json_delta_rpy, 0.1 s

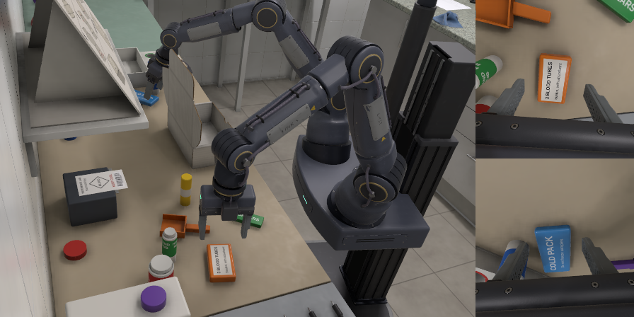R 621 -386 52, 27 -15 -95, 50 87 0, 74. L 468 325 88, 0 1 -100, -100 -1 0, 82. Base. Camera 618 1041 826, -18 -79 -59, -98 14 11

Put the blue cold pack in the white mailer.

{"right": {"position": {"x": 8.9, "y": -5.8, "z": -7.4}, "rotation": {"roll": 0.0, "pitch": 0.0, "yaw": -0.5}, "grip": 0.61}, "left": {"position": {"x": -0.5, "y": 0.2, "z": 0.3}}}
